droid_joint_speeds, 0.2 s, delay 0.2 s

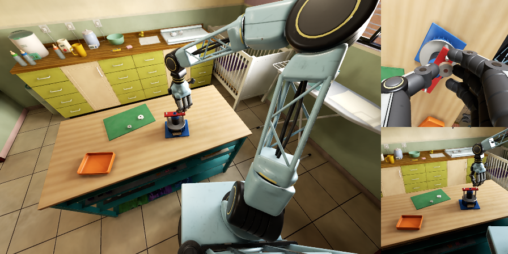R joints 24 31 63 109 -32 60 -161, 602 234 221, 1 0 -100, -84 -55 0, 21, tips 0 -21 175, 30 13 176, 0 23 179, -30 14 176. Torso joints 520. Camera 14 200 783, 61 -2 -79, -4 -100 0

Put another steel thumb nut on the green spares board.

[-0.62, 0.02, -0.38, -0.24, 0.14, 0.03, 1.32, 0.96, 0.000, 0.000, 0.000, 0.000, 0.000, 0.000, 0.000, 0.000, 0.000, 0.000, 0.000, 0.000, 0.000]
